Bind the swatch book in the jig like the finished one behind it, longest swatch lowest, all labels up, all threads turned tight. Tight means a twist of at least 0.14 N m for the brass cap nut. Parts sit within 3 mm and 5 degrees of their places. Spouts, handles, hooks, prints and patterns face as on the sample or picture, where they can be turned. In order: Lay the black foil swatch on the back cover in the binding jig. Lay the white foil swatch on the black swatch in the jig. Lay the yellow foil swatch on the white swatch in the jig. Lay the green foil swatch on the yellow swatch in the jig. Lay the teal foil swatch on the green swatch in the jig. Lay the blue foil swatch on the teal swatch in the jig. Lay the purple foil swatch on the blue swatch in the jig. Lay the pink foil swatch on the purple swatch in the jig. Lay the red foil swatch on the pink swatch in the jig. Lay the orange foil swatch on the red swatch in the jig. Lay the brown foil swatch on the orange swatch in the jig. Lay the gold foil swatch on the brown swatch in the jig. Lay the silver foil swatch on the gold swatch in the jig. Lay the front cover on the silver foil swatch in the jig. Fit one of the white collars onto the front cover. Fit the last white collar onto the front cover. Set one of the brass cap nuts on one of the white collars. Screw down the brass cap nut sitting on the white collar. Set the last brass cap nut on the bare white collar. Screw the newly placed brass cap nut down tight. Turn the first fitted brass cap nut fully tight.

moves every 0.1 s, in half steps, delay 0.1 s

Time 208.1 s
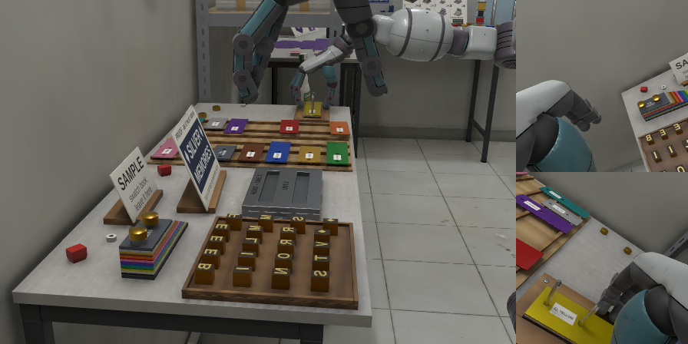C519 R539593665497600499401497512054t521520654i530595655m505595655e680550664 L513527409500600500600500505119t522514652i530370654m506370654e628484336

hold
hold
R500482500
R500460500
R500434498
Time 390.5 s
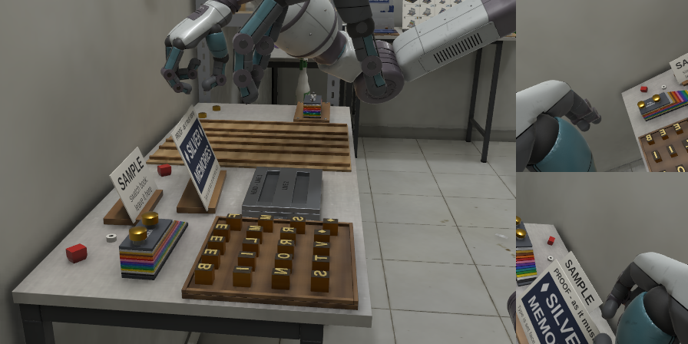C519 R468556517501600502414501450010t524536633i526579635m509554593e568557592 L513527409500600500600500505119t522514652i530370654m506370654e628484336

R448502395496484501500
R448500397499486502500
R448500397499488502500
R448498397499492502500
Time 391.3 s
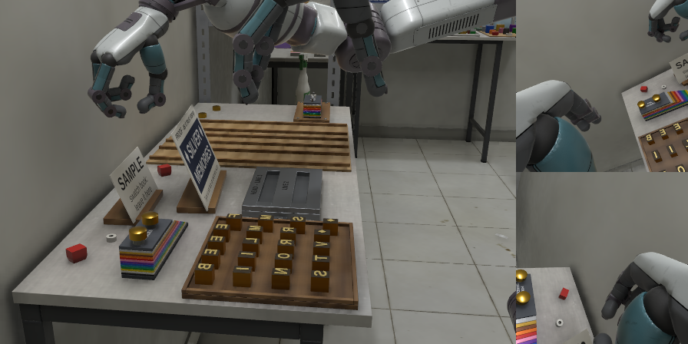C519 R446556473501600501422502438010t524536633i526579635m509554593e551532560 L513527409500600500600500505119t522514652i530370654m506370654e628484336

R458548422e489434431
R470578444e499466445
R481604474e502496473
R490612494e502512493
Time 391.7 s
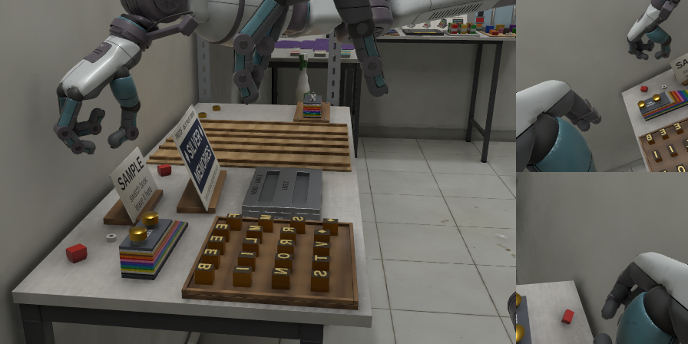C519 R439568458501600501422501438010t524536633i526579635m509554593e548517544 L513527408500600500600500505119t522514652i530370654m506370654e628484336

R497606505e504518499
R499590504e506522492
R499566502498502500500
R500546500
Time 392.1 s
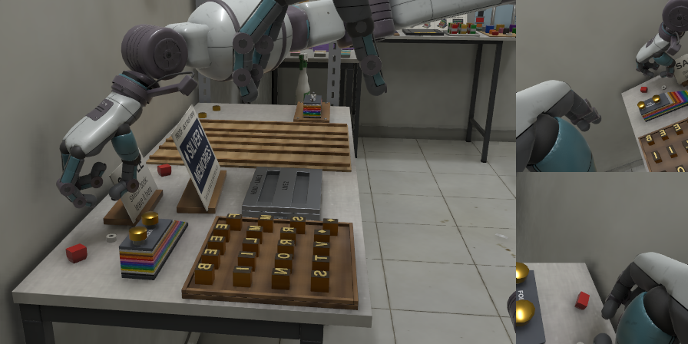C519 R438588458500600501422501438010t524536633i526579635m509554593e549520542 L513527409500600500600500505119t522514652i530370654m506370654e628484336

R500522498
hold
R500500502
R500500502
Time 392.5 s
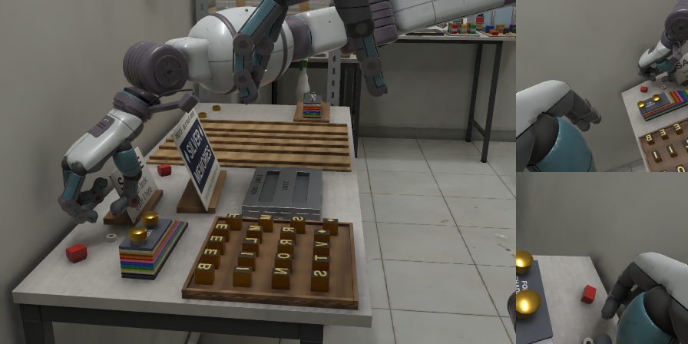C519 R438593458500600500421500438010t524536633i526579635m509554593e550523540 L513527409500600500600500505119t522514652i530370654m506370654e628484336

hold
R502504500
R502510500
R502512501
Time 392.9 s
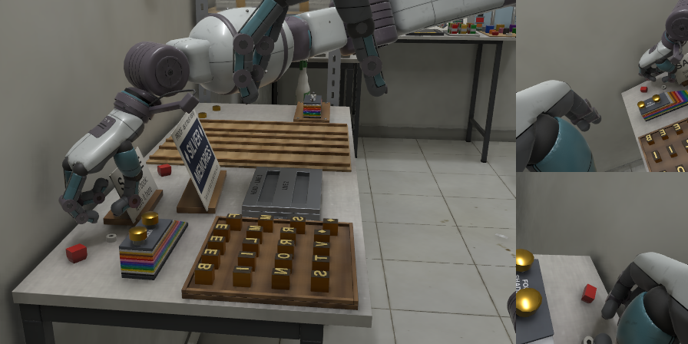C519 R438593458500600500421500438010t524536633i526579635m509554593e549523540 L513527409500600500600500505119t522514652i530370654m506370654e628484336

R504510501
R505510503
R504512501
R502512501
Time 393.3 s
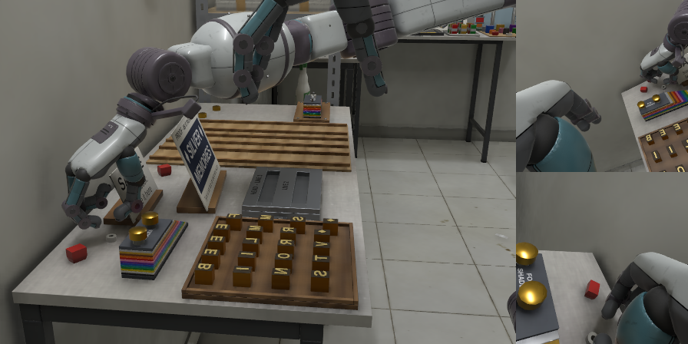C519 R439596458500600500421500438010t524536633i526579635m509554593e550524541 L513527409500600500600500505119t522514652i530370654m506370654e628484336

R502512501
R502512501
R502512500
R500512500
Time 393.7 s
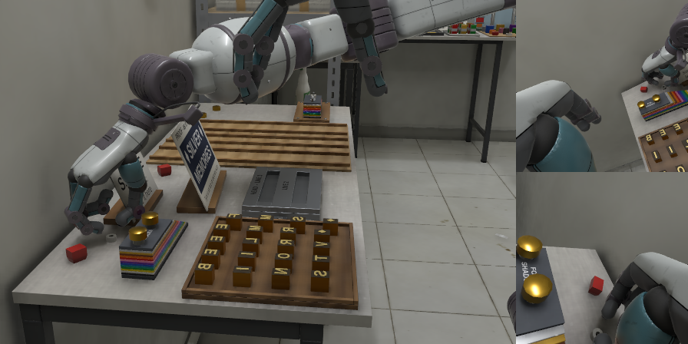C519 R440598459500600500421500438010t524536633i526579635m509554593e550526541 L513527409500600500600500505119t522514652i530370654m506370654e628484336

R500510500
R500510500
R500510500
R500508500
